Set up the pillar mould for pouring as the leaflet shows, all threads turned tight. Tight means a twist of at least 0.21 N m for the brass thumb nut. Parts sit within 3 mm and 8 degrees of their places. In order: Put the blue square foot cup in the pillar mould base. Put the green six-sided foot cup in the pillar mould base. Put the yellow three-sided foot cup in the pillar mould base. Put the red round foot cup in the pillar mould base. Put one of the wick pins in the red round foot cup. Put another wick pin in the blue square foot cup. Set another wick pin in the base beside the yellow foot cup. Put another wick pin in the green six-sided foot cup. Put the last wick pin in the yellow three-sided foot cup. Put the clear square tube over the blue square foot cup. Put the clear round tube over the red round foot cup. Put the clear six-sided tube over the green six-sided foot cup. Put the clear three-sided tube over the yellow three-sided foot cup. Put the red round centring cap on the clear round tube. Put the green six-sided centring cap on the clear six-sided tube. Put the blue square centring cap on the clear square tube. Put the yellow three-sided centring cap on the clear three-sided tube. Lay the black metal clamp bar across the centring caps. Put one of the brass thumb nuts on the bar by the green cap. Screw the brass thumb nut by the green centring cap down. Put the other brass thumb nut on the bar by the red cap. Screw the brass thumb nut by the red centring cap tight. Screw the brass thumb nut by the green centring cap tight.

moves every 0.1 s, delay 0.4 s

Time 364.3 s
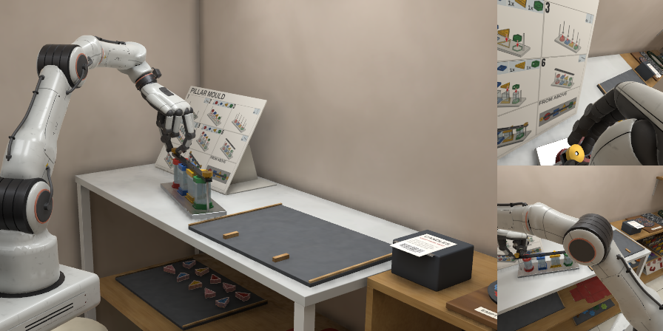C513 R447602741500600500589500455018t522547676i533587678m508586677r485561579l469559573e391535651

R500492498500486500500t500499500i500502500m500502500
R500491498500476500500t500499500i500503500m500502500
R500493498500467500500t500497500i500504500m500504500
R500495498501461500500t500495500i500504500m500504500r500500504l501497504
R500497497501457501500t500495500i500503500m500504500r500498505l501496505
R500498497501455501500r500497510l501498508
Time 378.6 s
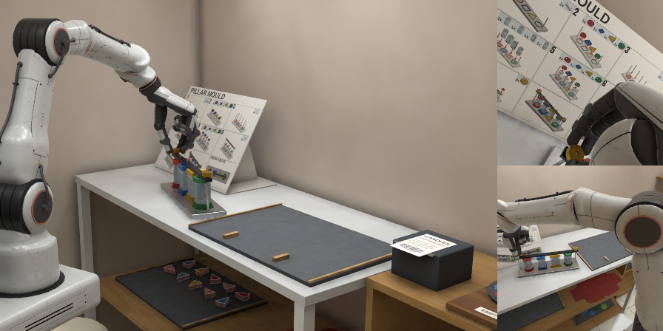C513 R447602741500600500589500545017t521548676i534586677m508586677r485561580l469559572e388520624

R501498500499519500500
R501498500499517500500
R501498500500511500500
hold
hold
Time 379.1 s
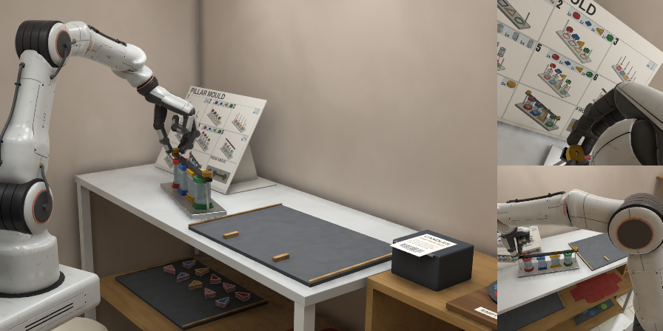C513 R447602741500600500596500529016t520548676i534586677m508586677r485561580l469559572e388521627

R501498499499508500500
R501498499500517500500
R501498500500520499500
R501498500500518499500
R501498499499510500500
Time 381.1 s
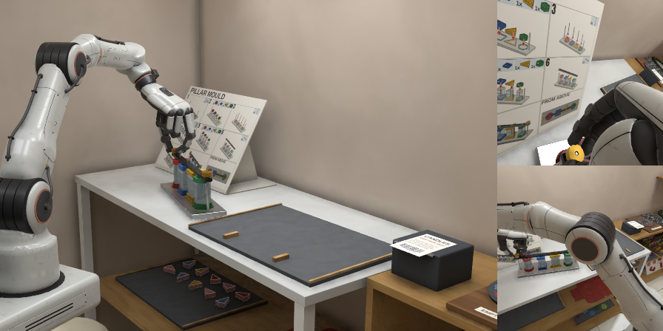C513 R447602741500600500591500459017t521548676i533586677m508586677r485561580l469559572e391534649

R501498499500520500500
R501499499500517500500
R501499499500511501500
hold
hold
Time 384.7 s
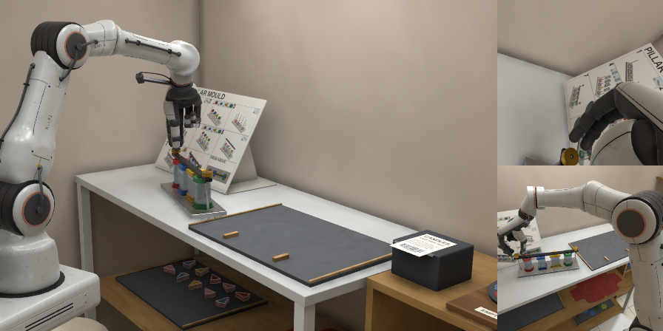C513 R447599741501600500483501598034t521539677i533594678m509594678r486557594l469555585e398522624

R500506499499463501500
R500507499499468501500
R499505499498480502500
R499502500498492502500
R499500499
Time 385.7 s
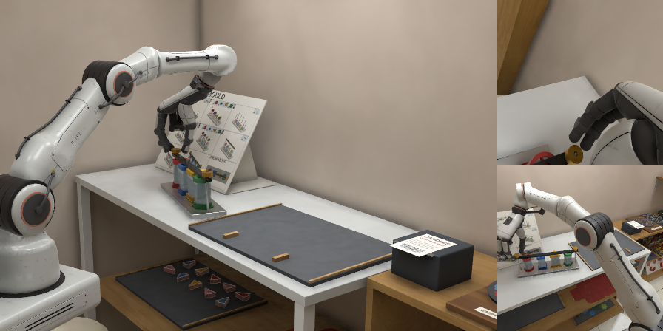C513 R448602741500600500410500543034t521539677i533594678m509594678r486557594l469555585e418545649

R499499499500501500500t500499500i500499500m500495500
R500499499t501511497i499498499m500496498r500500499l501500499
R500499499500501500500t502522493i499493497m500492496r500500496l501501496
R500499499500507500500t502524493i499491497m500491496
R499499499501514500500t502523493i499490497m499490496r500500496l501501496
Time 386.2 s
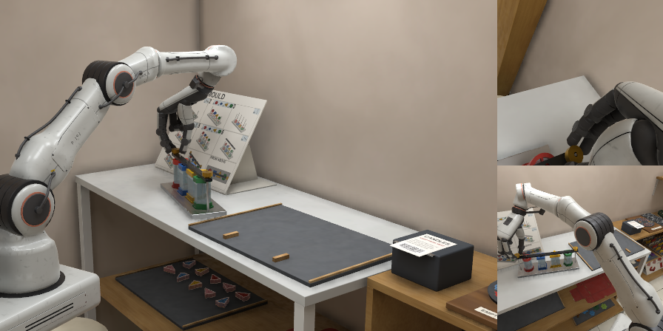C513 R448602741500600500410500544021t521544678i534586679m509586678r486557594l469555585e418545649

R499498499501524499500t503526491i498488496m499488495r500500496l501501496
R499498499501532499500t504529490m499487494r500501496
R499498499501531500500t506530489i497487496m500486494r500501496l500501497
R499498499501525500500i497488496r500501496l500501497
R500498499501515499500t507529490r500501496l500501497
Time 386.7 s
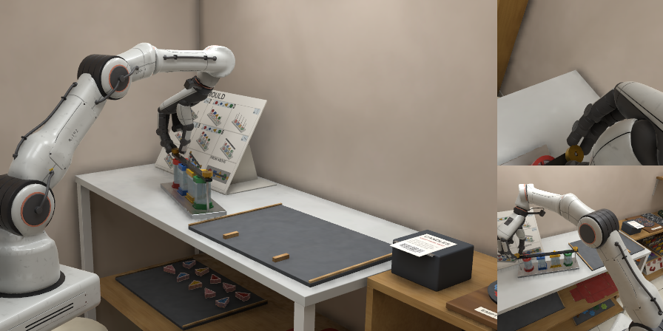C513 R448602741500600499418500557017t520547677i534586678m509586678r486557589l470556580e417541646

hold
R500498499501501499500t507528490i498489496m499486494r500501497l500501497
hold
Rt507527491m499487494r500502498
R499498500500506500500
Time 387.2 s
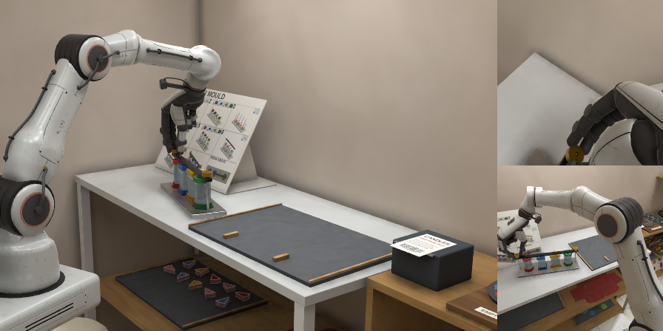C513 R448602741500600499449500586017t519547676i534585678m509586678r486558583l469558575e408529634

R499498499500514500500
R499498499501518500500t506526491r499502499
R499499499501518500500
R499498499500513499500
hold
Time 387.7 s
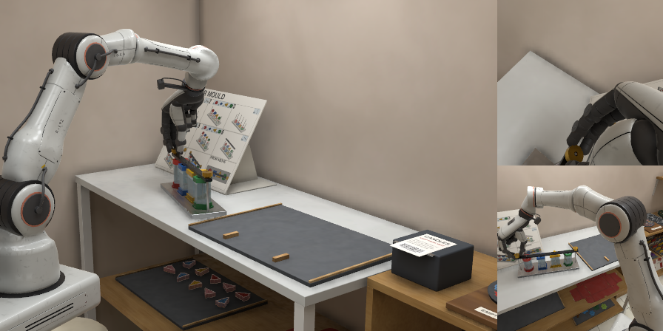C513 R448602741500600499455500589017t520547677i534585678m509585678r486560580l469559572e407528633

Rt508527491
R500498499501500500500
hold
hold
R499498500500508500500
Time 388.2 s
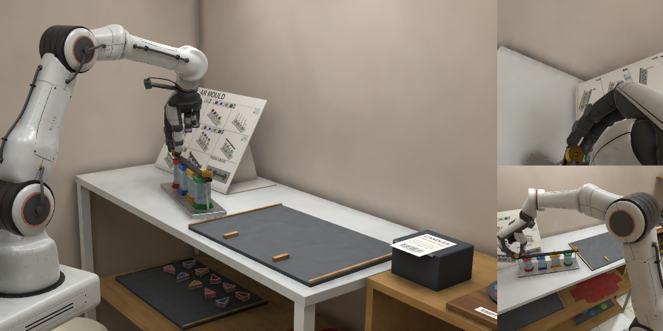C513 R447602741500600499475501597017t520547676i534585678m509586678r486561580l469559572e402524627

R499498499500516500500
R499499499500519500500
R499499500500518500500
R499498500500511499500
R499498499t509527490
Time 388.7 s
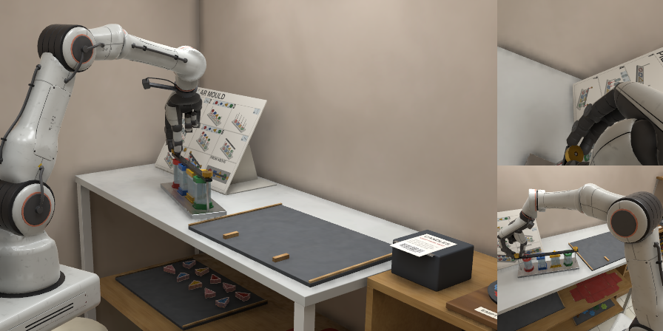C513 R448602741500600500482500598017t520547677i534585678m509586678r485561580l469559572e401523626

hold
hold
hold
R499498499500509500500t510529490i497488496m499486494
R499498499500517500500
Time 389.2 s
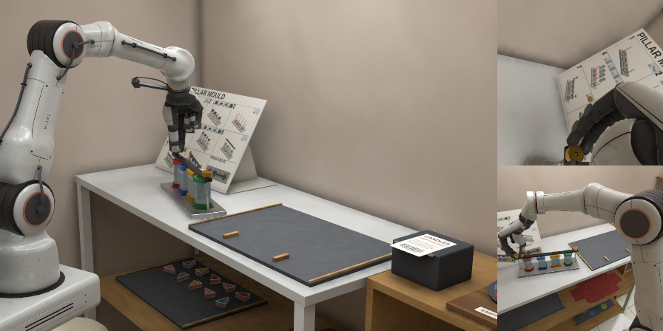C513 R447602741500600500502500600017t520547676i534585677m509586678r485561580l469559572e397521623

R499498499500519500500
R499498499500518500500
R499498500500511499500
R499498500500504499500
hold
hold
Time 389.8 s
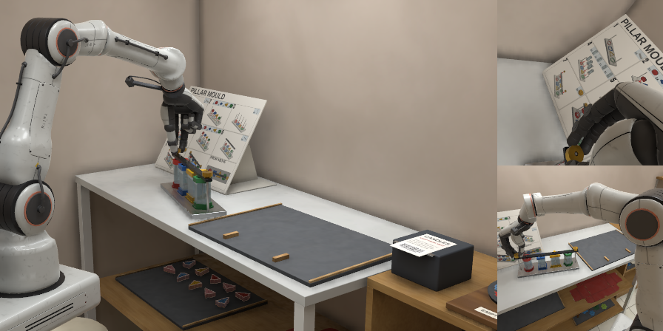C513 R447602741499600499524501597017t521547676i534585678m509586678r485561580l469559572e394520620

R500499499500509500500
R500499499500516500500
R499498499500519499500
R500498499500518499500
R500498500500512499500t510528490m499485493
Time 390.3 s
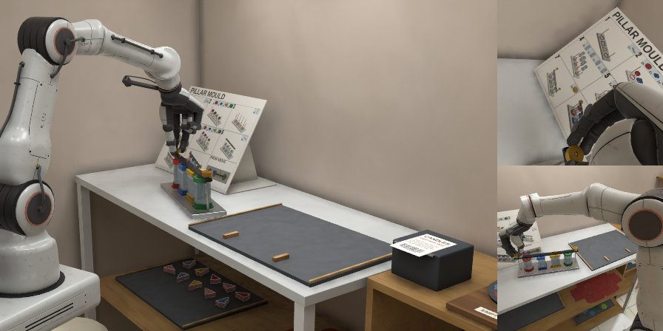C513 R447602741500600499530501595017t521547676i534585678m509586678r485561580l469559572e393519620

hold
hold
hold
R500499499500509500500t512528490
R500499499500517500500
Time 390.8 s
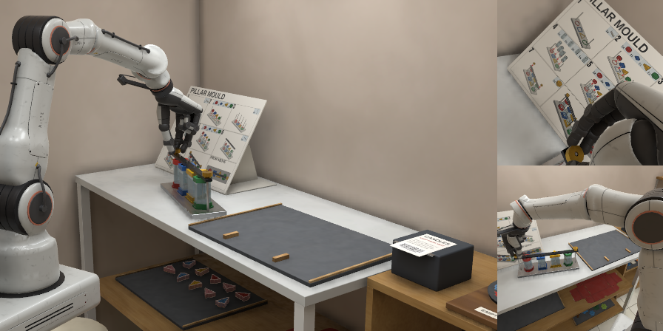C513 R447602741500600500555500583017t519547676i534585678m509586678r485561580l469559572e390518619

R500499499500520500500
R500499500500519500500
R500498500500512499500
Rt514529490
hold
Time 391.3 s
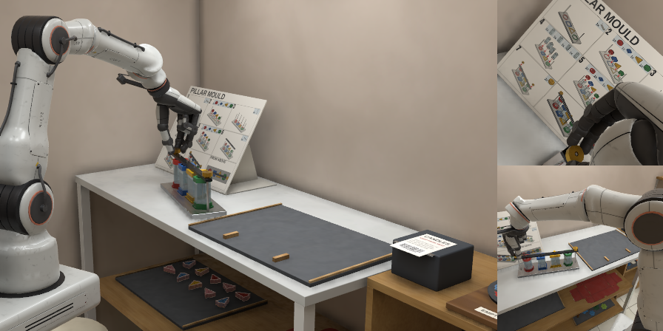C513 R447602741500600500567500574017t519547676i534585678m509586678r485561580l469559572e389518619

hold
R501499499500509500500
R501499499500518500500
R501499499499520500500
R501499499499518500500t505527491m499484493
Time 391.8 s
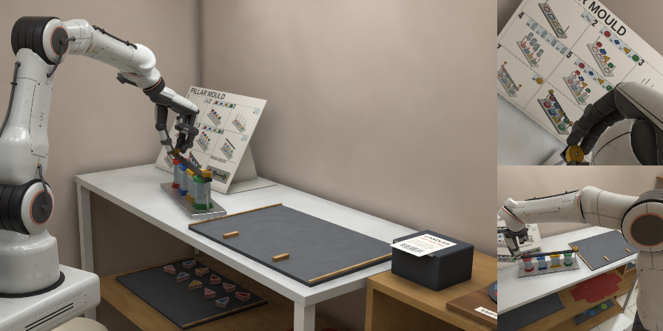C513 R447602741500600500577500564017t519547676i534585678m509586678r485561580l469559572e389519621

R501499497499512500500t496521492m499482492
Rt492515495
Rt489512496
Rt488511496i498493497
Rt493508497i499495498m499487494
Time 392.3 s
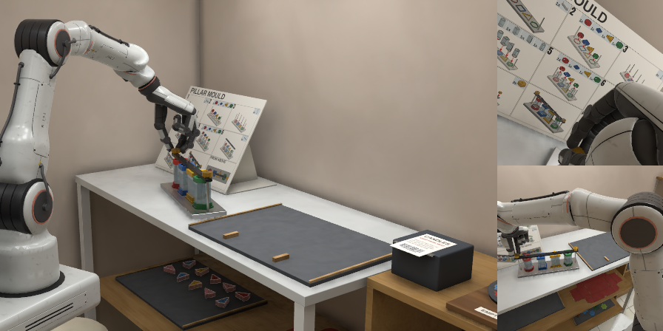C513 R447602742500600500591500541005t536558674i533581677m509587678r485561580l469559572e388520626

R501499495500501500500t497503499i500498499m500495498
R501498494t501500500i500501500m500501500
R501497495499499500500t500499500i500501500m500501500
R502495496499496500500t499498500i499501500m500501500
R502493496500488500500t498498500i499501500m500502500
R501493497500479500500t496492501i500505500m500505500r500499502l500499502
R500497498500474500500t491487501i500510500m500505499r500500505
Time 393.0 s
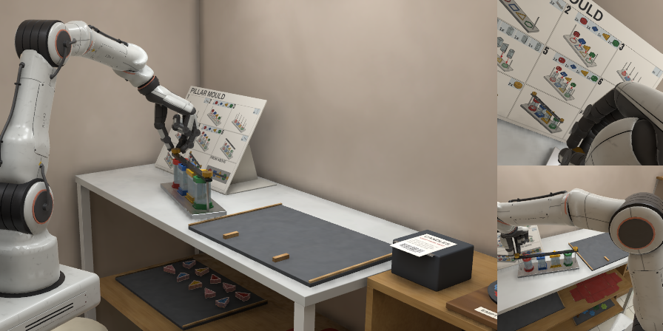C513 R447602742500600501592500538008t537557674i534583677m509588678r485561580l469559572e388521626

R500502498500472500500t489487502i501508501r500499506l501497507
R501503498500472501500t490492502m500501500r500499504l501498505
R501503498501474501500t494496501r500496506l502497505
R502505498501476500500t497498500r500497505l501499506
R502503498501484500500t498499500r500498506
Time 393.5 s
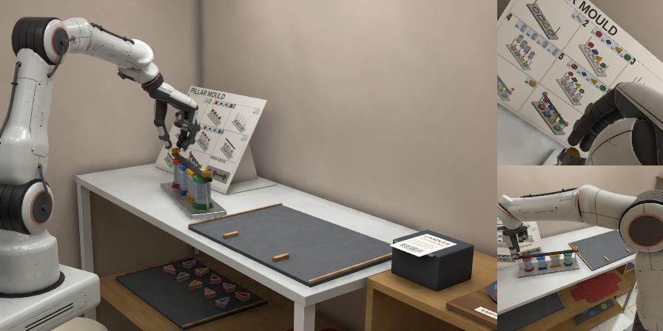C513 R447600741500600499578500562022t533548675i533590677m509593678r486561582l468558574e389519621

Rr500500503l500501504
R500499499r500500503
hold
Rt500503500i500497500m500497500
R500499499501501500500t500508500i500492500m500492500
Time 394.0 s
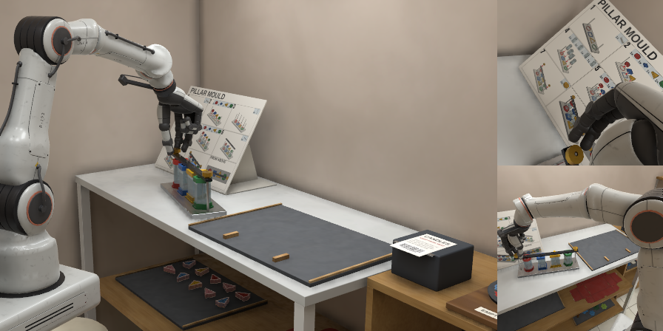C513 R447602741501600498544501590033t522539676i534594678m509594678r486557591l470555583e391519619

Rt500505500i500495500m500496500
R500499499500501500500t500508498i499496499m500496498r500500499l501500499
R500499499500501500500t501518494i498493497m500493496r500500496l501500496
R500499499500501500500t502527491i498488496m499488495
R500498500500502500500t503527491i498488496m499489496r500500496l501501496
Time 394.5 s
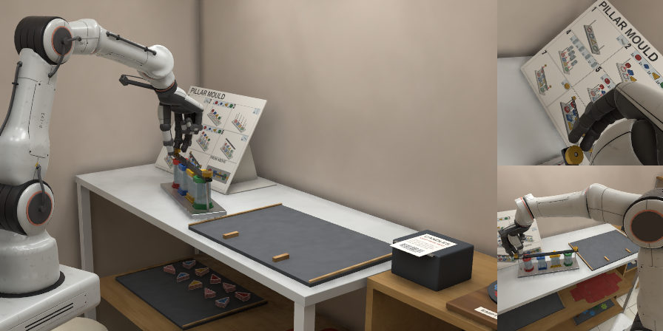C513 R447602741500600499543501590031t522541677i534592678m509592678r486557594l470556585e391519619

R500498500500507500500t503529489i498487495m499488495r500500496l501501496
R500499500500514500500i498487496r500501496
R500499499500520500500i498488496r500501496l500501497
R500498499500525499500r500501496l500501497
R501498500500527499500
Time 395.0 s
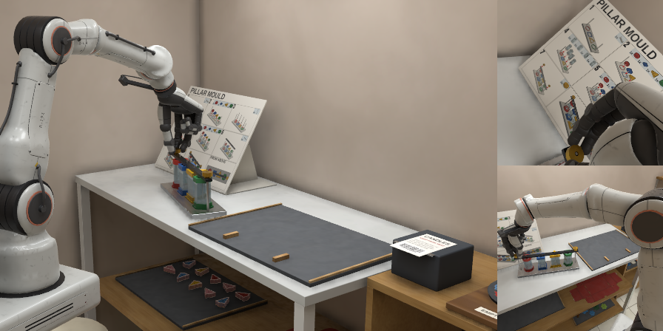C513 R447602741500600499546501589018t521547676i533586677m508586676r486557590l470556581e391519619

R501498500500524499500t509527490m500486494r500501496l500501497
R501498500500520499500
R502498499499512499500t513527490r499501497l500501497
Rt515527490r499502498
hold
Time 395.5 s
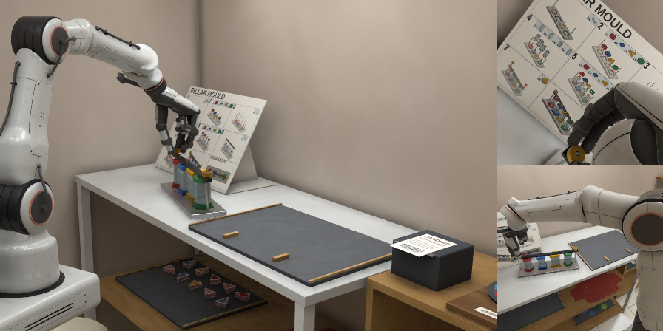C513 R447602741499600500573501569017t516549675i533585677m508587677r486558584l470558576e389519621

R501498500500500500500t516528490r500502499
R500498500
hold
R500498500500502500500
R500498501500509500500t516529489i497487495m499489495
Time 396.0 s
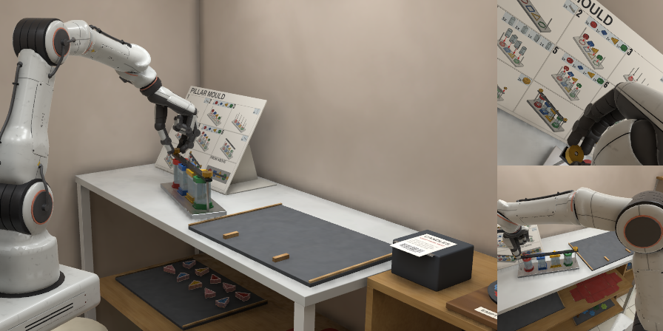C513 R448602741500600500587500550016t515548675i534586677m509585676r486560580l469559572e388520624

R500498501500515500500
R499498501500517500500
R500498501500516500500
R500498501500510500500t515529489i498486495m500491496
hold
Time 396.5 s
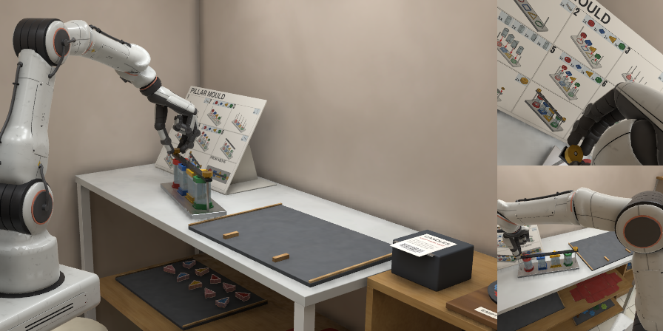C513 R448602741500600500589500545016t516548675i533586677m508584676r486560579l469559572e388520625

hold
Rt509521493i498490497m500493497
R501497501t502506498i499497499m500498499
R501497501500501500500t500499500i500501500m500501500
R501496500t500499500i500502500m500501500
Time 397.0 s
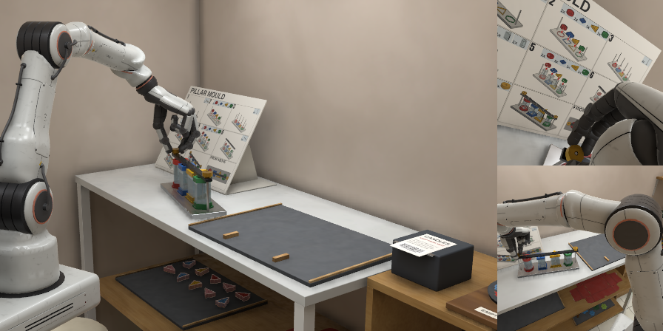C513 R447602741500600500597500526016t520548675i534586677m508585676r486560579l469559572e388522629

R500494500t501499500i500503500m500502500
R500492499t501499500i500503500m500502500
R500484498t501494500i500506500m500506500r500499502l500499502
R501475495t501494501i500505501m501506501r500499505l500498505
R506470482500491500500m501505502r500498505l501497508
R512473469500480500500t501498500m501503501r500498509l500499506
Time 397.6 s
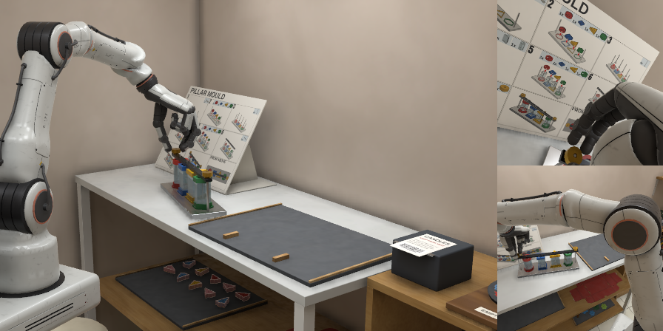C513 R448601741500600500597500525022t519544676i534588677m508587676r486560579l469559572e388522629

R514481464500474500500t501499500i499501500r500499506l501499503
R512492467500473500500r500500505l501500502
R511498469500474501500m500501500r500500503l501500502
R511498470500476501500r500500503l500500502
R511498473501478500500r500500503l500500503
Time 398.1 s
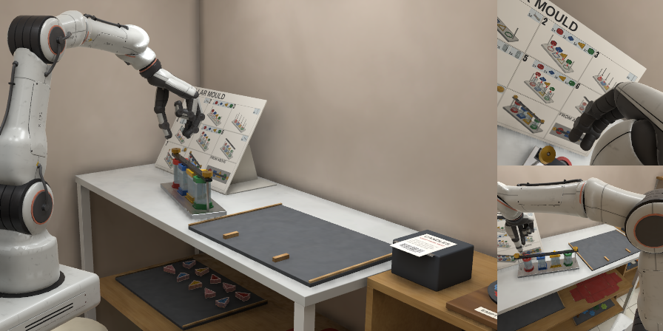C513 R451588732500600500590500543034t521538676i534594678m509594678r486558588l469556580e387518620

R510499475501478500500r500499502
R509499475500478500500
R510499474500478501500l501499501
R510499474500478501500
R510500474500478500500
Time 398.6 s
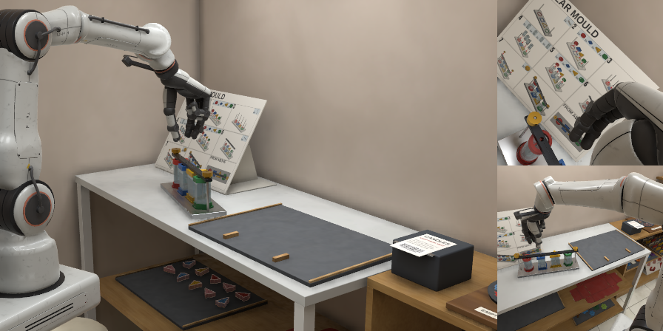C513 R456587717500600500560500580036t521538677i533595678m509595678r486558593l469556583e384515603

R509500475499478500500
R509500474499477501500
R511500471499474501500
R513500468499472501500
R513500466499471502500
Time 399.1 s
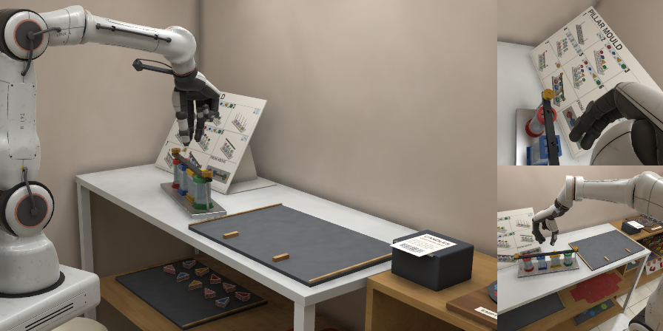C513 R461587704501600501522499598036t521538677i533595678m509595678r486557594l470555585e383515600

R513501465498468502500
R514502463498465501500
R514506463498467501500
R513512465497471502500
R509517475497480502500
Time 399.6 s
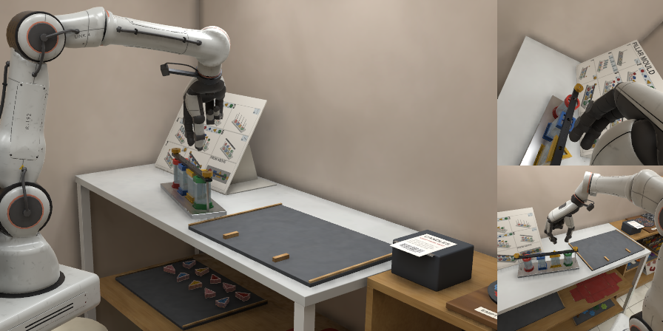C513 R467587687501600502471499596036t521538677i533595678m509595678r486557594l470555585e392516603

R504521487497490501500
R500517496
hold
hold
R499500499
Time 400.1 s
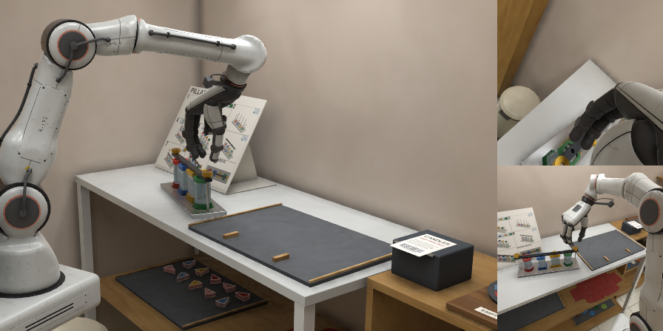C513 R474592671501600503429499570036t521538677i533595678m509595678r486557594l470555585e407520608

hold
R499503500
R500509500
R502513500
R502513501
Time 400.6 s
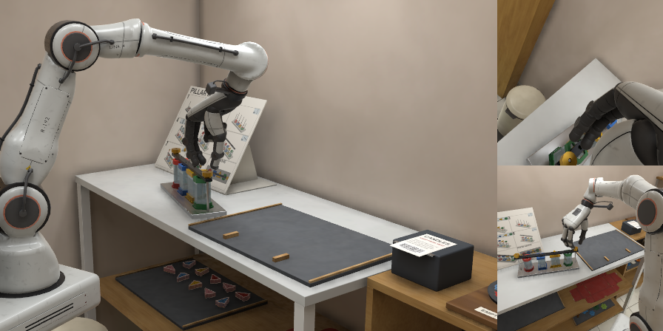C513 R474596671500600500428500569036t521538677i533595678m509595678r486557594l470555585e408521609

R501508501500501500500
R500503500
hold
hold
hold
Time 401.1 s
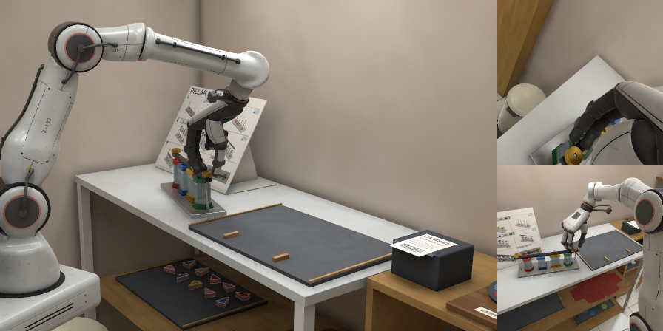C513 R475601671500600500428500569036t521538677i533595678m509595678r486557594l470555585e410521609

hold
hold
R499500500
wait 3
Rt500505500i500495500m500495500
R499499499500501500500t500511500i500490500m500489500
Rt500512500i500489500m500489500
R499499499500503500500t500502500i500499500m500499500
R499499500500512500500t501505498i500500499m500500499r500501498l500501498
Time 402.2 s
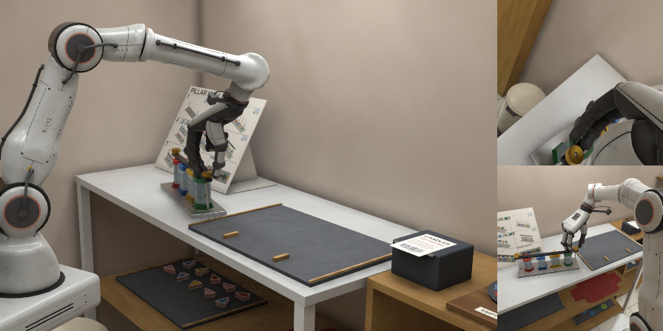C513 R475602671500600500428500570036t521538677i533595678m509595678r486557594l470555585e410521610

R499499500501522500500t502512495i499498498m500497497r500500496l501500496
R498499499501535500500t502516495i499494498m500494497r500500496l501501496
R498499499501543499500r500500496l501501496
R498498500501544499500t504515496i499493498m500494498r499500496l501501496
R498498500501542499500t505515496r499500496
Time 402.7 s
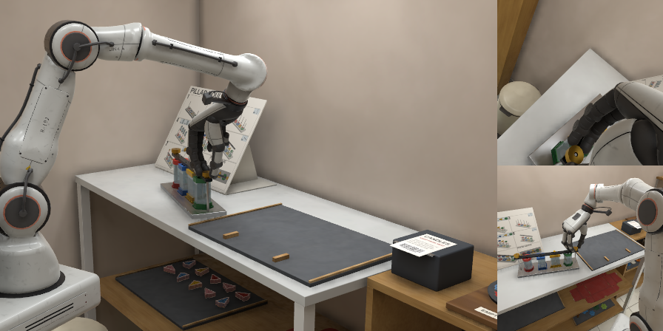C513 R475602671500600499438500579022t521545677i534588678m509588677r486557593l470556583e408520608

R498498500501538498500r500501496l500501497
R498498500500532498500t506515496r500501496l500501497
R498498500500529498500
R498499500500527498500r499501496l500501497
R499499500500525499500
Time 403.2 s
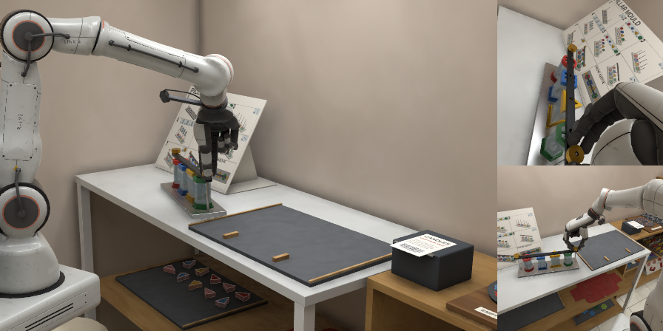C513 R474602671498600500509501600019t518546676i534586677m509587677r486557586l470557577e388515599

R499499500500523499500
R499499500500522499500m499492497r500502499l500501499
R499499500500522499500
R499499500500522499500
R499499500500522499500t505514496r499502499
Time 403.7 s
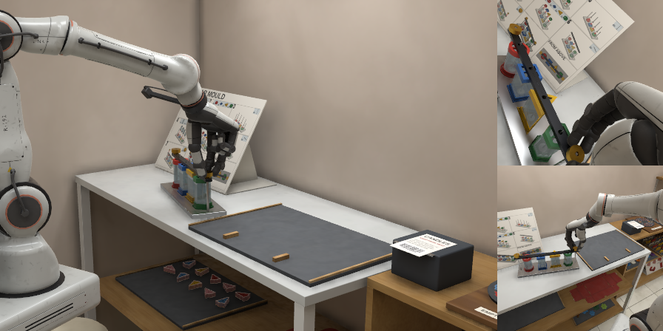C513 R474602671499600499558501582018t520547676i534586677m509587677r486558581l469559573e374515592

R499499500499522499500
R499499500499522500500
R500499500499522500500
R500499500499524500500
R500499500499529499500
